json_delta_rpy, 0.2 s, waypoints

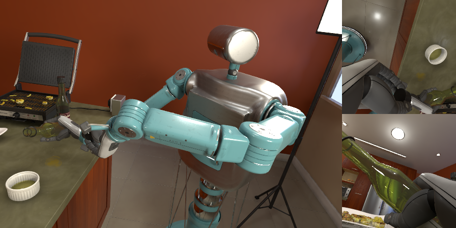R 655 -336 130, 81 -40 -42, 13 -59 80, 0, tips 20 26 125, 20 43 108, 4 37 103. L 589 -76 238, 15 -98 -11, 17 -8 98, 24, tips 15 -26 124, 21 -64 125, 4 -65 125. Camera 807 479 580, -63 -67 -39, -76 64 14

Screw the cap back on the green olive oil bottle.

{"right": {"position": {"x": -16.5, "y": 26.9, "z": 40.0}, "rotation": {"roll": 4.0, "pitch": -5.7, "yaw": 4.8}, "thumb": {"thumb_x": 1.7, "thumb_y": 23.4, "thumb_z": -4.6}, "index": {"index_x": 1.3, "index_y": -13.9, "index_z": -10.1}, "middle": {"middle_x": -1.2, "middle_y": -9.5, "middle_z": -16.2}}, "left": {"position": {"x": -15.3, "y": 12.8, "z": 20.0}, "rotation": {"roll": -0.3, "pitch": 0.0, "yaw": 0.0}, "grip": 0.09, "thumb": {"thumb_x": 2.5, "thumb_y": -30.8, "thumb_z": -10.9}, "index": {"index_x": -0.9, "index_y": 20.8, "index_z": -8.1}, "middle": {"middle_x": 1.0, "middle_y": 10.6, "middle_z": -3.8}}}
